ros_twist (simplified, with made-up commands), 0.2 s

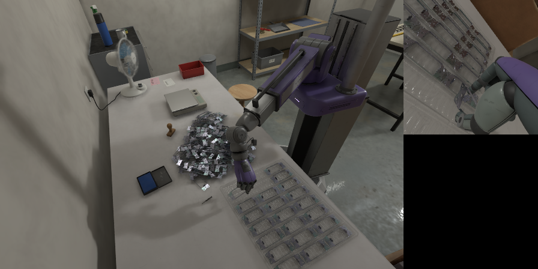R 524 389 63, 15 2 -99, -14 99 -1, 15, tips 15 21 123, 15 70 123, 7 33 78, -8 30 70, -17 31 62. Base. Camera 753 825 819, -12 -73 -68, -97 24 -9

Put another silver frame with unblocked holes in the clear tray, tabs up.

twist: {linear: {x: -0.008, y: -0.001, z: -0.005}, angular: {x: 0.00, y: 0.01, z: 0.05}}
gripper: {position: 0.000}
thumb: {thumb_x: 0.000, thumb_y: 0.000, thumb_z: 0.000}
index: {index_x: 0.000, index_y: 0.000, index_z: 0.000}
middle: {middle_x: 0.000, middle_y: 0.000, middle_z: 0.000}
ring: {ring_x: 0.000, ring_y: 0.000, ring_z: 0.000}
little: {little_x: 0.000, little_y: 0.000, little_z: 0.000}
cmd_vel: {linear: {x: 0.000, y: 0.000}, angular: {z: 0.00}}
